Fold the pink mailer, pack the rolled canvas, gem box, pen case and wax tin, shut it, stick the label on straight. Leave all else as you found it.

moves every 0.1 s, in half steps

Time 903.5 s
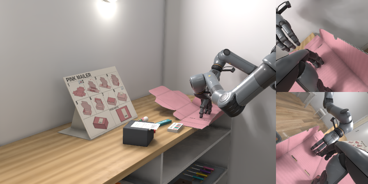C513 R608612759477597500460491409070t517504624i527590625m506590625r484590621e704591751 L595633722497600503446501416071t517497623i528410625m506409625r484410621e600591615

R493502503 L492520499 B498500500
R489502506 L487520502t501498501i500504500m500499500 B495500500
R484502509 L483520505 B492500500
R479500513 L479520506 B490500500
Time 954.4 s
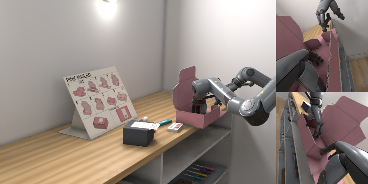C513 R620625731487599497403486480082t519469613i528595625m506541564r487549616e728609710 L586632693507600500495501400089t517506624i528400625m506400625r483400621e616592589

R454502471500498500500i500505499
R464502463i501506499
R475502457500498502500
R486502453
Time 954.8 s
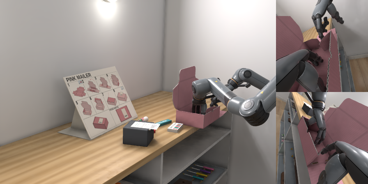C513 R613625722486599497403486479085t519469613i528600624m506541564r487549616e723610708 L586632693507600500494501400090t517506624i528400625m506400624r483400621e616592589

R498502453500496500500i500499500e512502490 Lm500496501
R508502457i500496500e523498506
R507504475i499495500e519498509
R500504498i499494500
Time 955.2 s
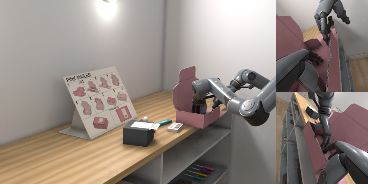C513 R615625714486599497404486477083t519469613i528597624m506541564r487549616e726610708 L586632693507600500495501400090t517506624i528400625m506400624r483400621e616592589

R492502535i499494501
R487498563500502500500
R492474555 Lm500497502
R498448532498502500500i500502500 Lm500497502
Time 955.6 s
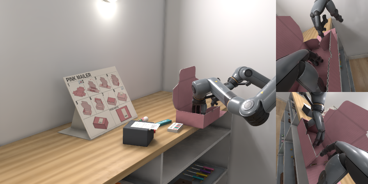C513 R614621724486599497403485479080t519469613i528591625m506541564r487549616e724608713 L586632693507600500494501400089t517506624i528400625m506400624r483400621e616592589

R503434519i500505500
R511440520500500500500
R545474534502498511500
R584510552504494523500e605504468
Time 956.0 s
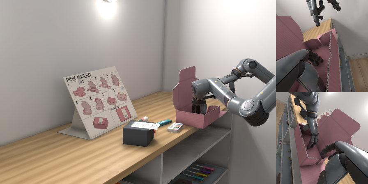C513 R621611729480598498405480478083t519469613i528596625m506541564r487549616e726607716 L586632693507600501494501400090t517506624i528400625m506400625r483400621e616592589

R605528560503492529500e629498450
R605530558505492531500e621486447
R588542550508490532500e604480443
R572558541510490534500e580480441 Lm500496501
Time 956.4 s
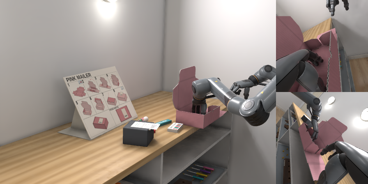C513 R640617740459591500412461471083t519469613i528596625m506541564r487549616e752605704 L586632693507600500495501400090t517506624i528400625m506400625r483400621e616592589

R549578531515490539500e553486441
R528594523521490542500e522496447
R511606520518492534500
R496608520512496523500
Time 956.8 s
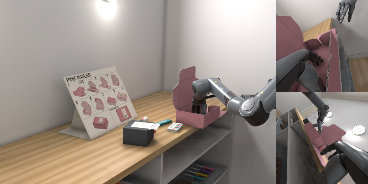C513 R647638746433574508430441460083t519469613i528596625m506541564r487549616e758604694 L586632693507600500495501400090t517506624i528400625m506400625r483400621e616592589

R480596519506498511500
R467576516
R450544515
R444514516
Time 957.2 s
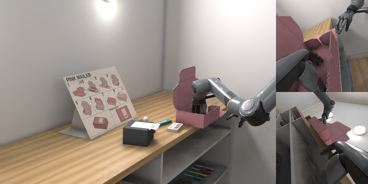C513 R640651749431571509432439459083t519469613i528596625m506541564r487549616e748607697 L586632693507600500495501400090t517506624i528400625m506400625r483400621e616592589

R465478516497498495500
R491448515495496493500
R502434511494498491500 Lm500496501
R501434504492498490500i500501499
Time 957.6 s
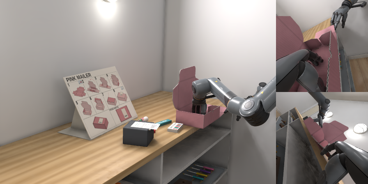C513 R637640751434575504430441459082t519469613i528596625m506541564r487549616e748607702 L586632693507600500495501400090t517506624i528400625m506400625r483400621e616592589

R494434497490498488500
R489434492490498486500i500503498
R482436487490498486500i500504498
R479440480488500488500i501505499 Lm500497501
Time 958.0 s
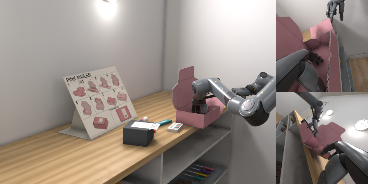C513 R635626748442582498425446462083t519469613i528596624m506541564r487549616e750605708 L586632693507600500495501400090t517506624i528400625m506399624r483400621e616592589

R475444471486504485500
R471448466487508481500i500500501e484504507
R469454460487510481500i500497502 Lm500498501
R469460458485510483500i499495502 Lm500499501
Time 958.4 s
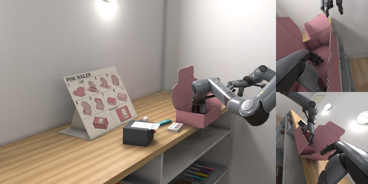C513 R631615739453588492417453471082t519469613i528595625m506541564r487549616e747605710 L586633693507600500495500400091t517506624i528400625m506398624r483400621e616592589

R469468460487510483500
R469476460487510483500i500501500
R467484459486512485500i501505498 Lm500500502
R465488459486516487500i501506498
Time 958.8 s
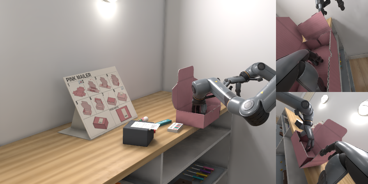C513 R625610731462592488410460480081t519469613i528593626m506541564r487549616e741607711 L586633693507600500495500400090t517506624i528400625m506399624r483400621e616592589

R467494457484520489500i501506498
R467500457481522491500i501508497
R471512458478532498500i501507498 Lm500500502
R475520459475542506500e511510427
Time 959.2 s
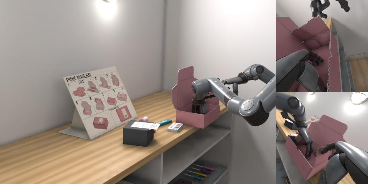C513 R618610720463591481407464508085t519469613i529600623m506541564r487549616e735610703 L586632693507600500495501400090t517506624i528400625m506399624r483400621e616592589

R478526464475544514500i500501501e531502428 Lm500500502
R481532470476544520500i499494502e534498423
R484536477478544522500i499494502e528494410
R485534483480542521500i499492502e517488406 Lm500501502
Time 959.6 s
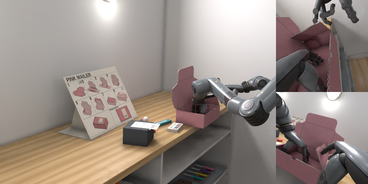C513 R614615714444580481422456544084t519469613i528598624m506541564r487549616e741610686 L586632693507600500495501400090t517506624i528400625m506399625r483400621e616592589

R490524490490526512500i499492502e507490436
R494514497497508504500i499491502
hold
Ri499493501
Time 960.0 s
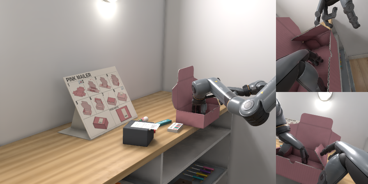C513 R613616713439577483428454551082t519469613i528594626m506541564r487549616e742608678 L586632693507600500495501400090t517506624i528400625m506399625r483400621e616592589

R498510502i500498499 Lm500501501
R496510501i500503498 Lm500501501
R484512509500502498500i501506497e488504508
R471512517500506498500i501506498e476508518
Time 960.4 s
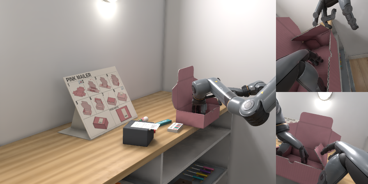C513 R611617714439577484428454552084t519469613i528598623m506541564r487549616e741609678 L586632693507600500495501400090t517506624i528400625m506399624r483400621e616592589

R464510522500508498500i500505499e470510521
R464510520503508496500i500498502e468508521 Lm500502502
R471510513506508489500i499494502e468506519 Lm500502502
R479514506510508479500i499494502e470506519
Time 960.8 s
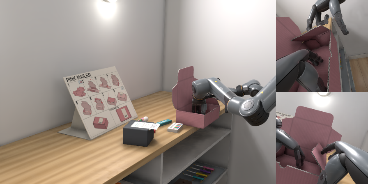C513 R605618717442581490429456555084t519469613i528599624m506541564r487549616e734610682 L586632693507600500495501400090t517506624i528400625m506399624r483400621e616592589

R484516501513506472500i499493502e472506532
R488516498514502468500e471506546
R492516499512502466500i499494502e468504555 Lm500503502
R494516501513502464500e463502560
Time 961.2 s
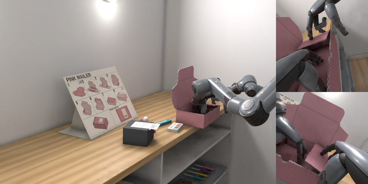C513 R604620716461592501422466553082t519469613i528595626m506541564r487549616e728612691 L586632693507600500495501400090t517506624i528400625m506399624r483400621e616592589

R494518501511502463500e457498559
R494520501509504463500i500500499r500499501e452494554
R492518501504508464500i501506498e444492549 Lm500503502
R492518501500512465500i501506498e440490540
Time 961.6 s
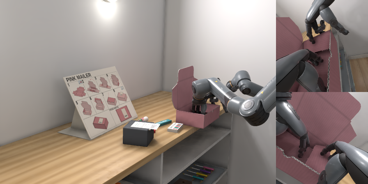C513 R604623716484598508418483554083t519469613i528597625m506541564r487548617e718611702 L586632693507600500495501400090t517506624i528400625m506399625r483400621e616592589

R492516501499520469500i501506497e438488529 Lm500504502
R490512500498524475500r500499499e444486520
R492510501499516484500i500500499r500499498e464490510
Ri500497501r500499497e486496501
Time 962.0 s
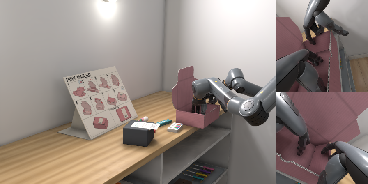C513 R603624716500600510424493564084t519469613i528599623m506541564r487549616e707608707 L586632693507600500495501400090t517506624i528400625m506400625r483400621e616592589

R498508500498502498500i499494502
Rr500498498
Ri499494502
R496506499498502498500i499494502r500497500 Lm500503501
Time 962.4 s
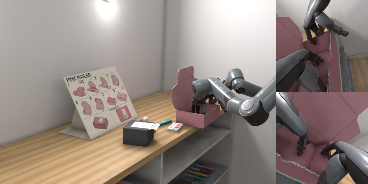C513 R603624717499600510424493564083t519469613i528597624m506541564r487549615e707608707 L586632693507600500495501400090t517506624i528400625m506400625r483400621e616592589

R496510499497510493500i499494502r500497501
R494514499497518491500i499494502r500496501
R492516499500522490500
R492518499500526490500r500497500
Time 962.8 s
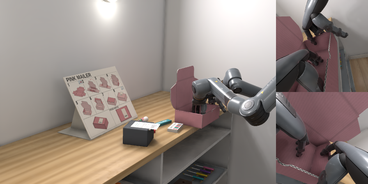C513 R603624716504599510431495572082t519469613i528595626m506541564r487548617e703607705 L586633693507600500495500400090t517506624i528400625m506399624r483400621e616592589

R493520503500528490500i500498500r500498499 Lm500504502
R493520507502530490500i500502499r500499497
R494520509502536490500i501505498r500501498 Lt505501500m500505502
R494518513501538492500i501506497r500502499 Lt508502500m500506502
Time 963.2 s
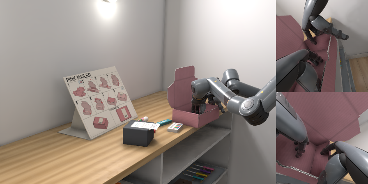C513 R602624715507599512439495579083t519469613i528597624m506541564r487551618e699607703 L585632693506600500494500400088t509504623i528400625m506398624r483400621e616592590

R493518515501534492500i500504498r500499497 Lt511503501m500506502
Ri500503499r500496496 Lt512504501m500506502
Ri500502501r500493496 Lt513505500m500506502
Ri500497502r501491496 Lt514505500m500506502
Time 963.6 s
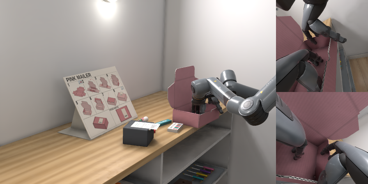C513 R602625716510599512447495584082t519469613i528596624m506540564r487549615e696606701 L585632693507600500493501400087t512504624i528400625m506401625r483400621e616592590

Ri499494502r501492498 Lt514505499
Ri500496502m500500501r501493500 Lt507500500i500502500m500502500
Ri500497501 Lt505493502i500506501m500502500
R499518504i500500501r500495500 Lt504491502
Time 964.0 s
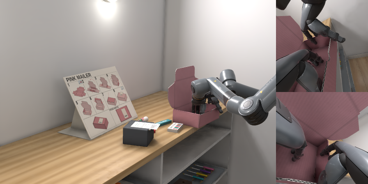C513 R601625717510599512446495584081t519469613i528593626m506540565r487547617e695605701 L585633693507600500493500400085t513504624i528402625m506401624r483400621e615592590

R499524504i500504499r500497499 Lt504495502i500502501m500502501
R500528502i501508498r500499498 Lt503500500i500499500m500502501
R502530502i501506498r500502499 Lt503504499i500498499m500502501
R499532504i501506497r500504499 Lt503505499i500498499
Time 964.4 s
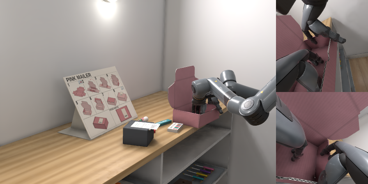C513 R602625716510599513447494584082t519469613i528594625m506540565r487549616e695606701 L585633693507600499494500400080t514498625i528404626m506399623r483400621e616592590

R499530504i501506497m500500499r500503499
R499532504i501508497r500502500 Lt503506500i500498500
Ri501509498m500500498r500501501
Ri500504500r500498502 Lt503506499m500501502
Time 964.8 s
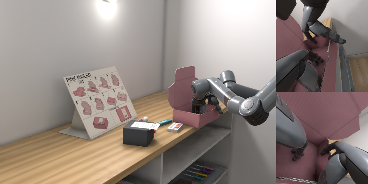C513 R601626716510599513447494585082t519469613i528594624m506540565r487550615e695605701 L585633693507600499494500400081t514498625i528402625m506399623r483400621e616592590

Ri500500501r501494500 Lt503507499
Ri500497502
R501530504i500496502r501493500 Li500499500m500501501
hold
R504534503494502497500i500501501m500500502
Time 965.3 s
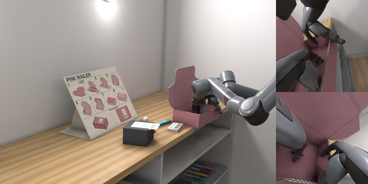C513 R601626717510599513447494585080t519469613i528591626m506540563r487547616e695605701 L585633693507600500494500400082t513499625i528401625m506400623r483400621e616592590

R506538501495498495500i501507499m500500503r500497498
R506538501495494495500i501513497m500501505r500499497
R506540501495488495500i501512497m500502505r500503499
R508540503495486495500i501511497m500503505r500504499
